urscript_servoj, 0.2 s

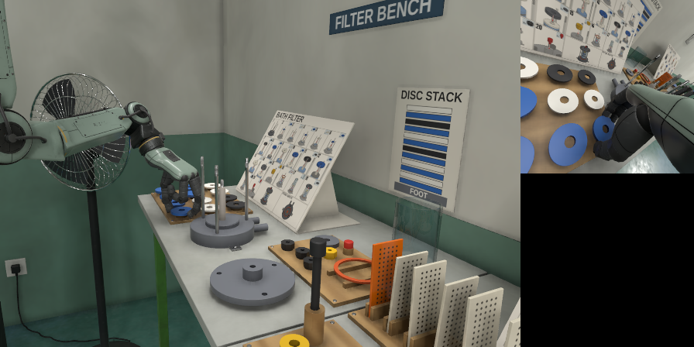R joints -69 -6 103 -37 -91 79, 323 308 22, 0 -1 -100, 97 -22 0, 51, tips 20 21 149, 31 90 150, 8 90 150, -13 48 80. Torso joints 769. Base. Camera 657 -651 353, -13 97 -23, 99 13 1
servoj([-1.2105, -0.1016, 1.7968, -0.6395, -1.5943, 1.3854])
rq_move(143)
set_thumb([0.020, 0.021, 0.149])
set_index([0.031, 0.090, 0.150])
set_middle([0.008, 0.090, 0.150])
set_ring([-0.013, 0.048, 0.080])
set_torso([0.769])
set_base([0.000, 0.000, 0.0000])

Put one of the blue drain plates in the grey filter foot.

servoj([-1.2109, -0.1013, 1.8220, -0.6399, -1.6152, 1.3702])
rq_move(176)
set_thumb([0.020, 0.029, 0.148])
set_index([0.030, 0.086, 0.150])
set_middle([0.008, 0.085, 0.149])
set_ring([-0.013, 0.048, 0.076])
set_base([0.000, 0.000, -0.0003])
